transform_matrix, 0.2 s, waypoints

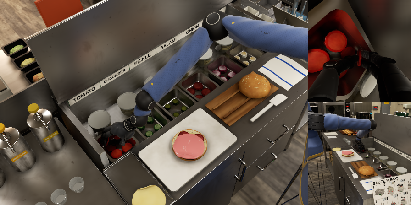R 1001 42 61, 63 19 -75, 71 23 66, 4, tips 0 -14 177, 15 13 178, -15 12 178. Base. Camera 379 702 1369, 30 -57 -77, -92 -39 -7
matrix: -0.302 0.714 0.631 1.001 0.953 0.231 0.194 0.042 -0.007 0.661 -0.751 0.061; gripper: 0.004; thumb: 0.000 -0.014 0.177; index: 0.015 0.013 0.178; middle: -0.015 0.012 0.178
base: 0.000 0.000 0.000

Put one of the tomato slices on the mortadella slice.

matrix: -0.302 0.715 0.631 1.000 0.953 0.230 0.196 0.042 -0.005 0.660 -0.751 0.066; gripper: 0.000; thumb: 0.000 -0.011 0.176; index: 0.015 0.011 0.178; middle: -0.015 0.011 0.178
